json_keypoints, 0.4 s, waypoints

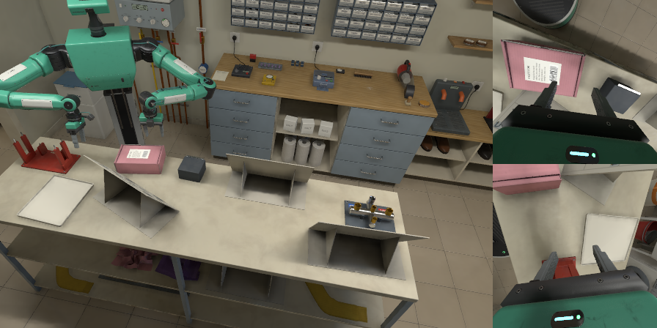R 501 -168 199, 27 -7 -96, 93 -24 28, 70. L 523 205 203, 3 0 -100, 27 96 0, 70. Base. Camera 1946 270 1308, -68 22 -70, 27 96 4
{"right": {"points": [468.2, -159.3, 313.8, 459.2, -156.7, 185.9, 543.0, -178.4, 211.4]}, "left": {"points": [520.0, 205.3, 322.6, 535.0, 248.2, 202.8, 511.0, 161.5, 202.5]}, "base": [0.0, 0.0, 0.000]}

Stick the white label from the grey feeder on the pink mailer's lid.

{"right": {"points": [468.0, -159.0, 313.9, 458.9, -156.5, 186.0, 542.7, -178.2, 211.5]}, "left": {"points": [521.5, 234.0, 337.2, 536.2, 277.3, 217.5, 512.3, 190.6, 217.0]}}
